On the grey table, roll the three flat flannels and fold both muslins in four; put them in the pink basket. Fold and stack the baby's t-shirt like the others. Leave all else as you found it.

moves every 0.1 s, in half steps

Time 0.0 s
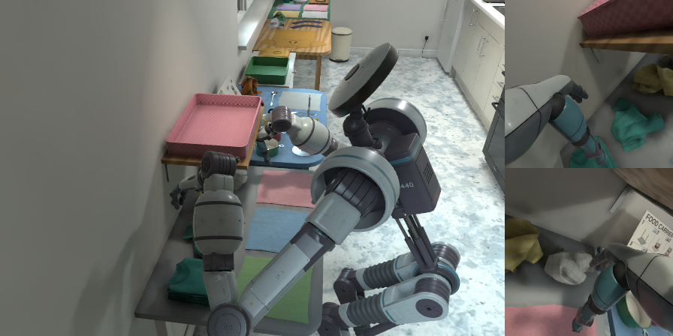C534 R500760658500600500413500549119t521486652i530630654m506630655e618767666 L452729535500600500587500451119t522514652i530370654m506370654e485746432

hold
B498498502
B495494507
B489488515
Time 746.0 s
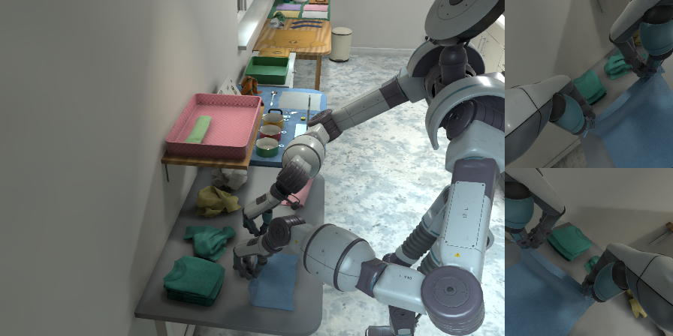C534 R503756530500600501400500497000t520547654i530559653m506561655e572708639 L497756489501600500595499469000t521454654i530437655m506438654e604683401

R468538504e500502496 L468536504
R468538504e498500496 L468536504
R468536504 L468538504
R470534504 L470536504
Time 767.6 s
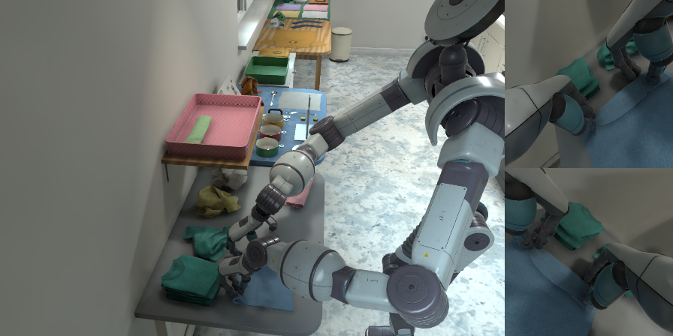C534 R492782533510600499400510499020t521538653i529578655m506578654e574713632 L485780494505600499594495467000t521456654i530438655m506438654e592695413

hold
Rt500503500i500497500m500497500
Rt500504500i500495500m500496500
R500500500500500498500t500504500i500495500m500496500
Rt500504500i500495500m500496500
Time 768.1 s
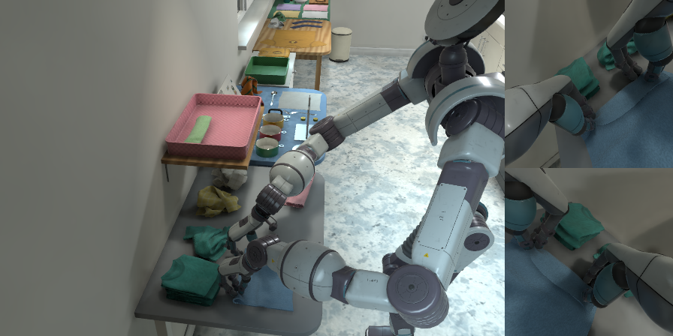C534 R492782533510599499401510499012t521541653i529574655m506574654e574713632 L485780494505600499594495467000t521456654i530438655m506438654e592695413

Ri500495500m500496500
Rt500504500i500495500m500496500
Rt500504500i500494500m500496500
Rt500504500i500494500m500496500
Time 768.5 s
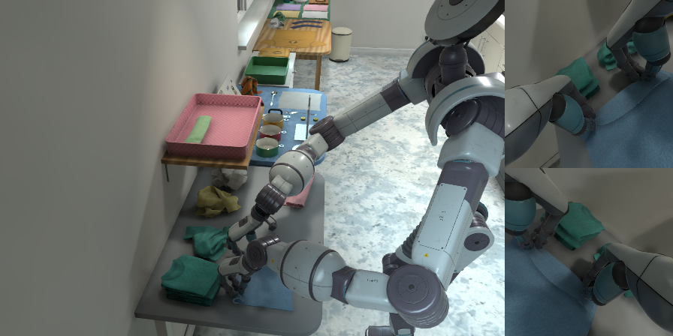C534 R492781533511599499401511499003t521545653i529568655m506569654e574713632 L485780494505600499594495467000t521456654i530438655m506438654e592695413

Rt500504500i500493499m500495500
Rt500504500m500495500
Rt500505500m500495500
Rt500507500m500495500
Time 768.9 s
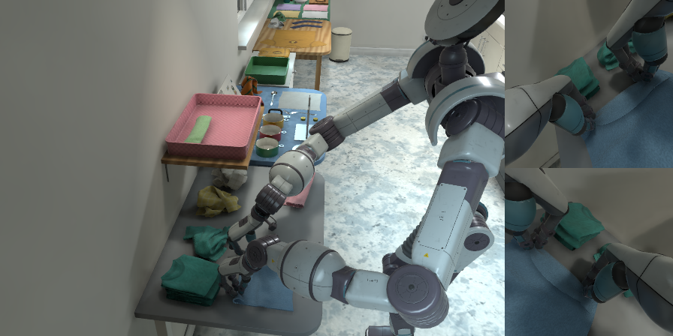C534 R492781533511599499401511499000t521547654i530563655m506564655e574713632 L485780494505600499594495467000t521456654i530438655m506438654e592695413

Rt500508499i500497499
Rt500506498m500498499
Rt501509497i500495499m500496498
Rt501512496i500493497m500495497
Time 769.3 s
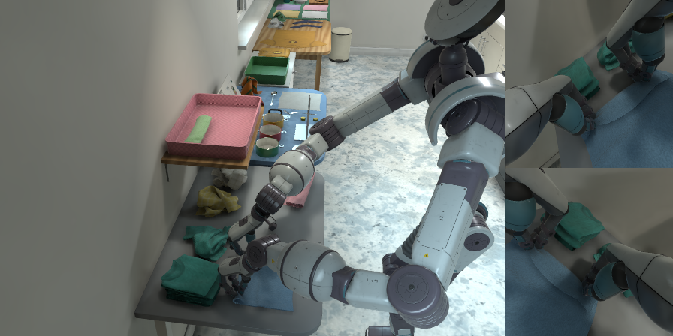C534 R492781533511599499401511499000t521549654i530563655m506563656e574713632 L485780494505600499594495467000t521456654i530438655m506438654e592695413

hold
hold
hold
hold
R502494500501500510500 L502498498500500506500
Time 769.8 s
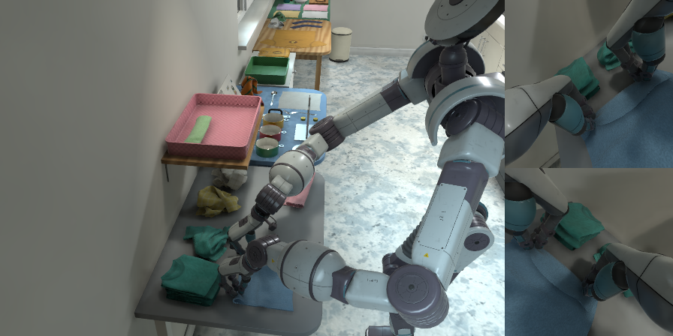C534 R492781533510599499401510499000t521548654i530560654m505562655e574713632 L485780494505600499594495467000t521456654i530438655m506438654e592695413

R506488500503500518500e505502514 L504496498501500512500
R508486497504500522500e507502516 L508494497501500514500
R508484497504500524500 L508492499503500516500
R512488497504500526500 L510490499504500524500
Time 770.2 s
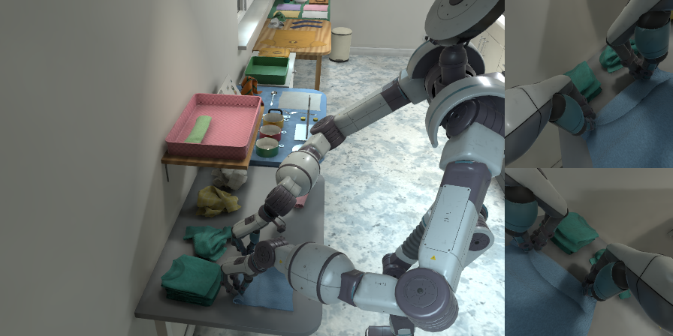C534 R492778532494600501400494499000t521548654i530560654m506562655e575714635 L486779493494600501594506467000t521456654i530438655m506438654e596695411

R516490497506500530500 L514492499504500530500
R518490497506500534500 L518488497504500534500
R516488497506500536500e519516509 L518488497506502536500
R518490497506500536500e517514507 L518490499506502536500
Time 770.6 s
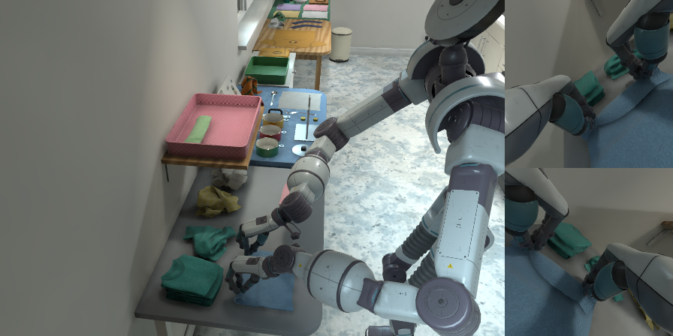C534 R495776532472596505404472498000t521548654i530560654m506562655e579717637 L488776493472596504590528467000t521456654i530438655m506438654e608698408

R516490497506500534500 L518492499506500534500
R518494497506500530500 L518494497504500532500
R520498497506500528500 L520498497504500528500
R522498494504500526500 L520498497504500526500
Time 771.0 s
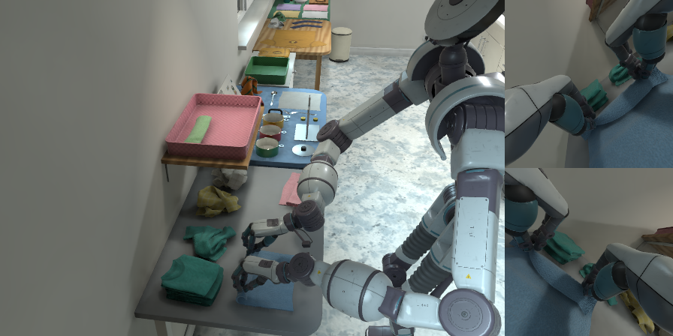C534 R498774531453588508412453496000t520548654i530560654m506562655e583720638 L491774493453588508583547469000t521455654i530437655m506438654e623708410

R522500496504500526500e514514497 L520500497504500526500
R520500499504500522500 L520502497504500524500
R522506496505500520500 L524506496503500520500
R522506496503500518500 L522504496503498520500e580560555
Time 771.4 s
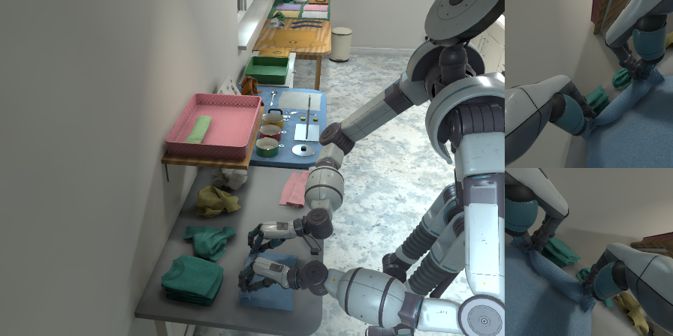C534 R501773531440579510420440495000t520548654i530560654m506562655e586723637 L495774492440580510574559470000t521455654i530437655m506438654e640720417

R522506496503500516500 L522506494501498518500e576556559
R512502497503500510500 L516504495e551540545
R506502498 Le524520522
L500502500
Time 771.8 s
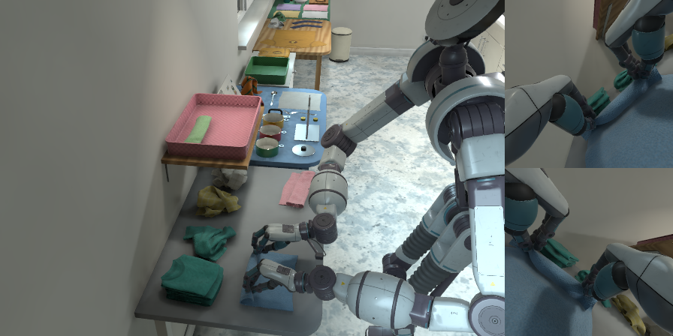C534 R504774530435576511424436494000t520548654i530560654m506561655e587725637 L498774492436576510571564470000t521455654i530437655m506438654e650728425

hold
hold
hold
hold
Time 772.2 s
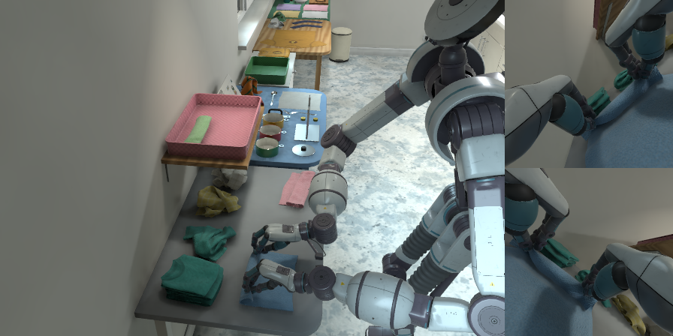C534 R504774530435576511424436494000t520548654i530560654m506561655e587725637 L497774492435576510571564471000t521455654i530437655m506438654e650728425

hold
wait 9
R506502500500500502500 L508502499500500502500
R514504499 L514504497
R518506497500500502500 L520508497500500502500
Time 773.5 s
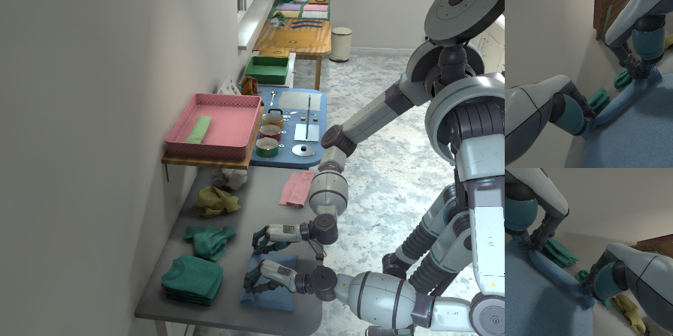C534 R505774530435575511424435494000t520548654i530560654m506561655e588726637 L499775491435575510570565471000t521455654i530437655m506438654e652729427

R518504497 L516504497
R514506497 L514508499
R512508499500500498500e502500498 L510508499500500498500
R508510499500502496500e500498498 L510510499500500496500
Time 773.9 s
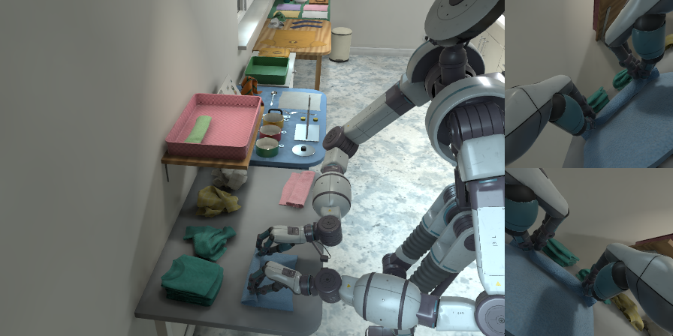C534 R508775530435575511424435494000t520548654i530560654m506561655e589727636 L502776491435575510570565471000t521455654i530437655m506438654e656730428

R508508499500502494500 L510506497500500494500
R508508497497500490500 L508506499499500490500e473464456
R504502498497500486500 L502502500497500486500e452448439
R502502500497500482500 L500500500497500484500
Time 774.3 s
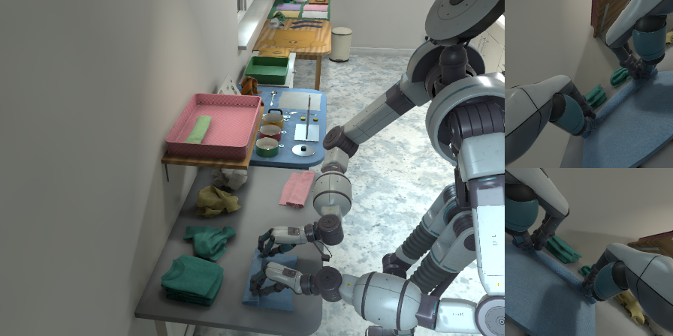C534 R510777530440579510420440496000t520548654i530560654m506561654e589727636 L503777491440579509574560470000t521455654i530437655m506438654e651723421

R502502500497500482500 L502502500499500482500
R502502500497500480500 L502502500497500480500
R500500500497500480500 L498500500496500478500
R498500500496500478500 L498500500496502478500
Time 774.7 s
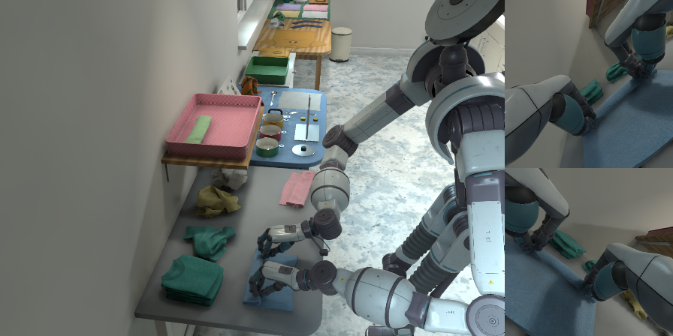C534 R510777529451587509413451497000t520548654i530560654m506561654e589726637 L504778491450587507581549469000t521455654i530438655m506438654e639712410

R498502500496500478500e488490507 L498500500496502478500
R498498500497500486500 L500500498497500484500
hold
hold
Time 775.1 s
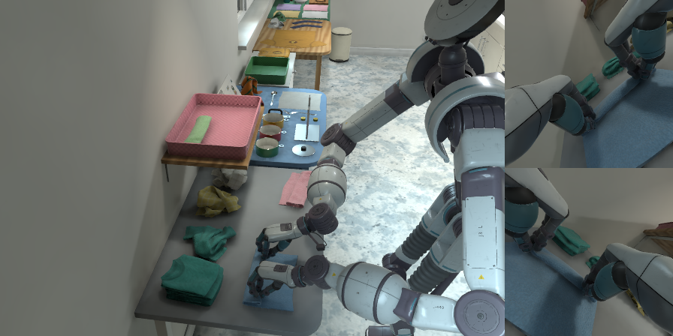C534 R510778529460591507408460498000t520548654i530560654m506561654e587725638 L504779491460592506586540468000t521456654i530438655m506438654e630704405

hold
hold
hold
R498502502
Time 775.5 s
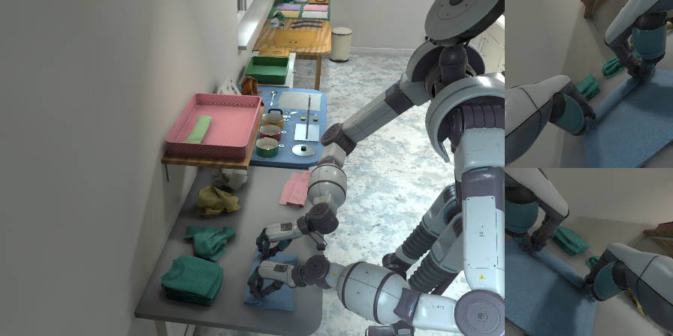C534 R510778529460591507408460498000t520548654i530560654m506561654e587725638 L504779491460591506586540468000t521456654i530438655m506438654e630704405

hold
hold
hold
Rt502511497i499497499m500499499 Lt501488497i500501499m500501499
Rt502503498i500505501m500505500 Lt501494498i500494501m500495500
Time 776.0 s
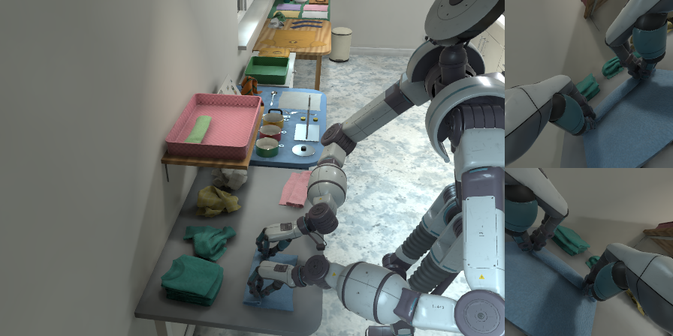C534 R510778530460591507408460498000t520548654i530560654m506561654e587725638 L504779491460591506586540468000t521456654i530438655m506438654e630704405

Rt501495499i500506500m500512500 Lt500501499i500490500m500489500
Rt502492499i500509499m500513500 Lt500504499i500488500m500488500
Ri500513500 Lt500506500i500489499
Li500494499
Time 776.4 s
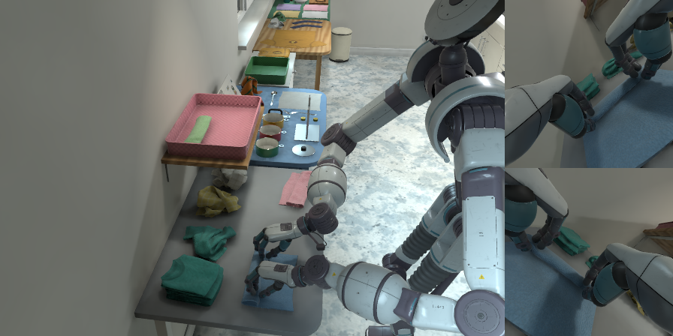C534 R510778530460591507408460498009t522542653i530570654m505574654e587725638 L504779491460591506586540468012t521458653i530426655m506425654e630704405

Rt500499500 Lt500501500i500499500
hold
hold
hold
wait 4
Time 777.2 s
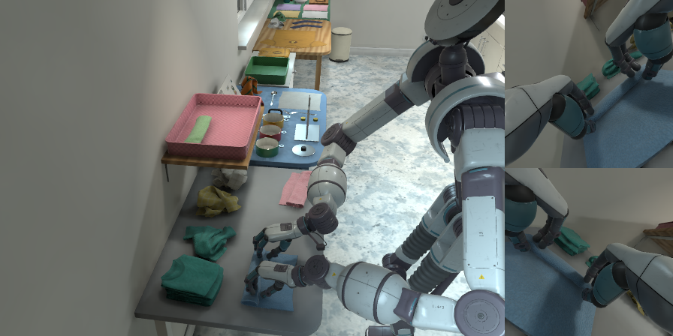C534 R510778530460591507408460498014t522541653i530575655m505575654e587725638 L504779491460591506586540468014t521459653i530425655m506425654e630704405

R502498500499500492500 L500498502500500494500
R504496500497500484500 L502496502499500486500
R502494500497500480500 L500494500497500480500
R504498500497500480500 L502496498496500478500
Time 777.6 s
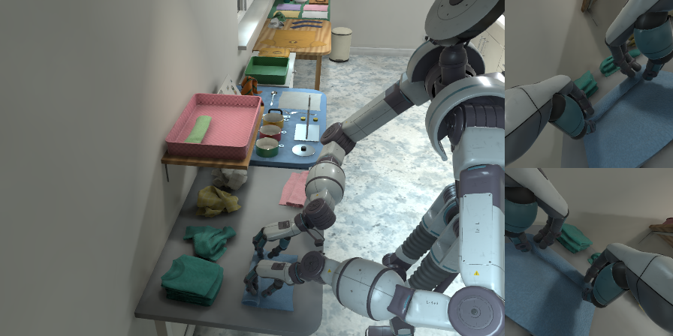C534 R511778529469595506405469498014t522541653i530576655m505575654e587724638 L505778491469595504590531468014t521459653i530425655m506424654e625699403

R502498498497500480500 L502496498496500478500
R502498498496500478500e488488501 L504498500496500478500
R502498500496500478500 L502498500496500478500
R500496500496500478500 L500498500498500478500e460472497
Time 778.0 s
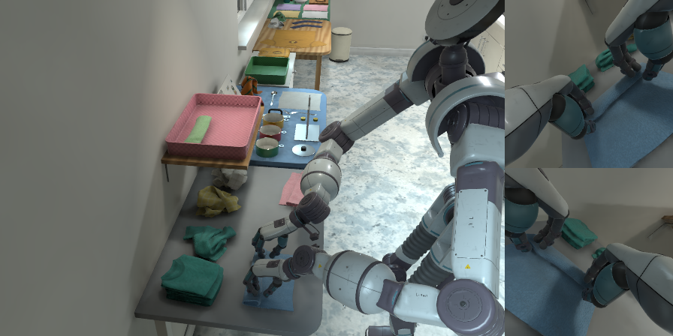C534 R512777529483599503401483499014t522541653i530576655m505575654e585722638 L506778490483599502593516467014t521459653i530425655m506424654e616693401

R500500500 L500500500499500486500
hold
hold
hold
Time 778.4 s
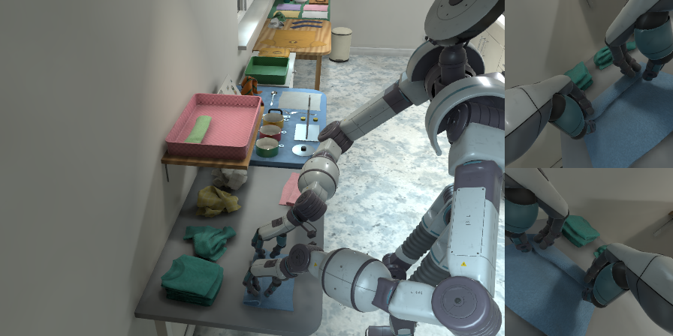C534 R512777529488599503401488499014t522541653i530576655m505575654e584722638 L506778490488599502594512467014t521459653i530425655m506424654e613691401

hold
hold
hold
R500502502
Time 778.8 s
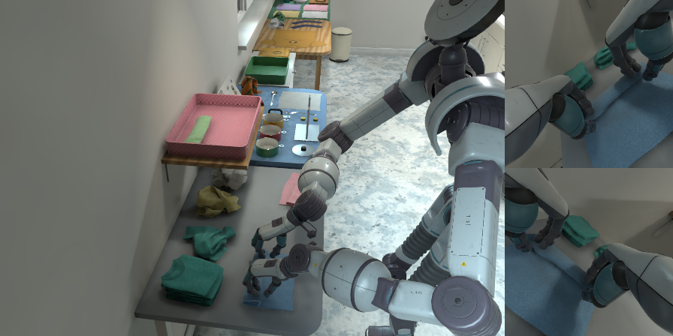C534 R512777529488599503401488499014t522541653i530576655m505575654e584722638 L506778490488599502594512467014t521459653i530425655m506424654e613691401

hold
hold
hold
R498494500500500496500 L500494500500500498500
R498488500 L498486500500500496500
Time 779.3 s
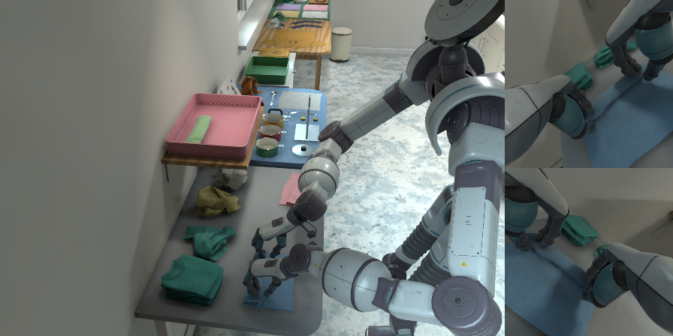C534 R512777529488599503401488499014t522541653i530576655m505575654e584722638 L506778490488599502594512467014t521459653i530425655m506424654e613690401

R498482498498500496500 L498482500500500494500
R500486498498500494500t500498500i500502499m500502500 L498486500498500494500t500502500i500498500m500499500
R492488501499500490500t500495500i500505499m500505500 L492488501497500490500t500505500i500495500m500495500
R484490503499500488500i500504500 L482490503497500488500
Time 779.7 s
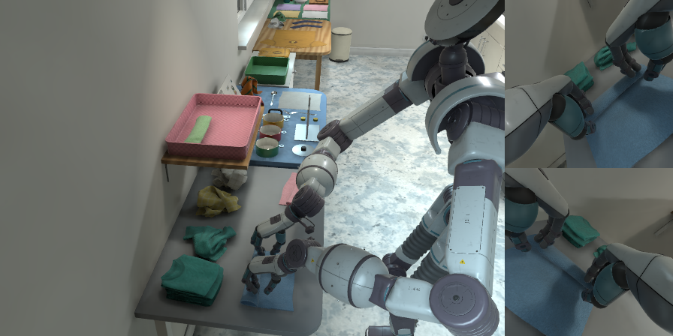C534 R512774529493600502400493499018t521539653i530578654m505578654e583721638 L506775490492600500594507467018t521461653i530423655m506423654e610688401

R478492504497500486500 L478494504499500486500
R478494504497500484500 L480496505499500484500
R478492504497500484500e480482495 L478492502497500484500
R482492503497500486500 L480490503497500486500
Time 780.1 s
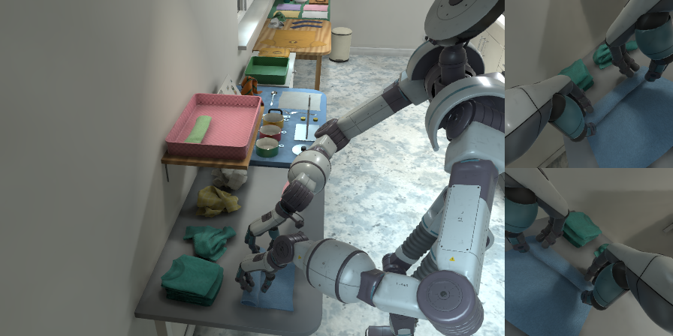C534 R508773530503600500400503499023t521536653i530580655m505580654e580718637 L502773491503600499594497467024t521464653i530420655m506420654e604689404

R488494503 L488494501
L496498502500500496500
R500498498500500500500
hold
